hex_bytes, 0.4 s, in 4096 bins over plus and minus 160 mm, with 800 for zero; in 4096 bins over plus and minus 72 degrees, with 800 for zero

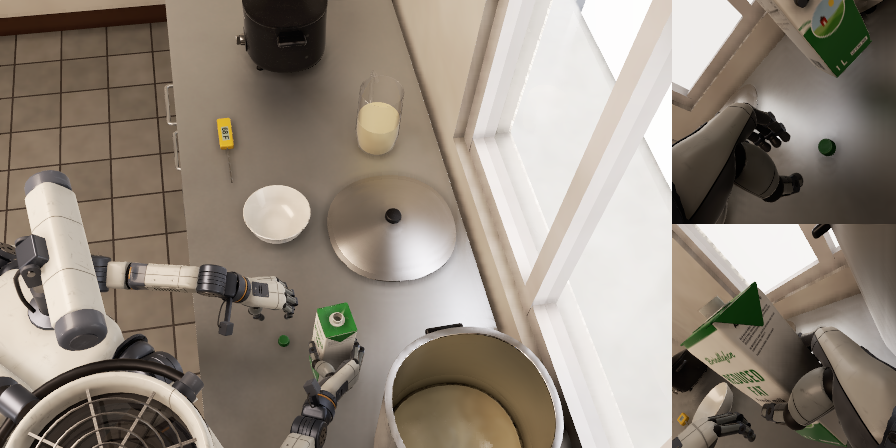R 53 1595 803, -29 26 92, 96 2 30, 62, tips 17 10 125, 20 87 125, 3 87 126, -13 87 122, -28 89 109. L -73 1687 918, 10 99 12, -99 12 -12, 43, tips 15 -18 125, 21 -76 125, 4 -76 125, -12 -77 122, -27 -79 109. Camera 1764, 3 82 57, 100 -4 0

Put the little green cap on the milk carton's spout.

80080080080080080084E8008008008008008008008008008008008008008008008628BF8D973A8817428BC800800800800800800800800800800800800800800800
